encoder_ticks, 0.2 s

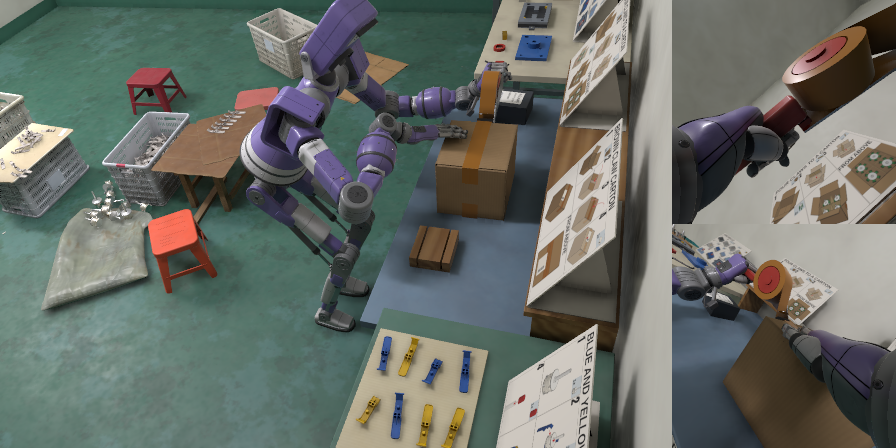R joints 95 40 -75 140 21 -78 65, 456 7 149, 32 18 -93, 81 45 37, 30, tips 55 104 74, 27 143 96, 5 154 102, -17 145 97. L joints 49 28 4 81 7 38 13, 646 356 237, 99 0 16, 16 18 -97, 0, tips 47 -73 96, 19 -34 104, 6 -33 72, -9 -28 73. Torso joints 338. Base. Camera 844 -1533 1326, -34 66 -67, 93 34 -14
3129,2500,1200,3641,2286,1156,2793,30,55,104,74,27,143,96,5,154,102,-17,145,97,2601,2364,2091,2968,2123,2486,2191,0,47,-73,96,19,-34,104,6,-33,72,-9,-28,73,338,0,0,2048

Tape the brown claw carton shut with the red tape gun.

3131,2500,1199,3634,2305,1156,2789,15,55,104,75,27,141,98,5,147,109,-17,142,100,2597,2360,2085,2981,2117,2471,2183,0,45,-88,80,20,-33,102,5,-35,68,-9,-27,70,338,0,0,2048
